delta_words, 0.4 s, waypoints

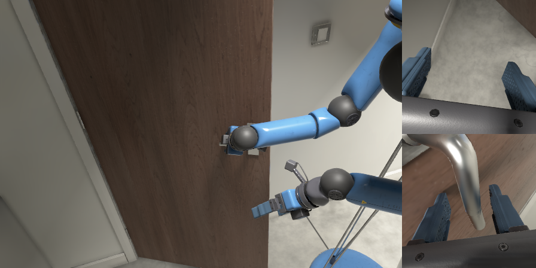R 15 783 943, -21 66 73, -17 71 -69, 52. L 107 764 602, -65 71 27, 74 52 43, 94. Camera 1795, -7 61 79, 99 11 0

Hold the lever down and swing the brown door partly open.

R right 29 up 20 near 32 tipnear 12 cw 5 tipleft 3 L right 0
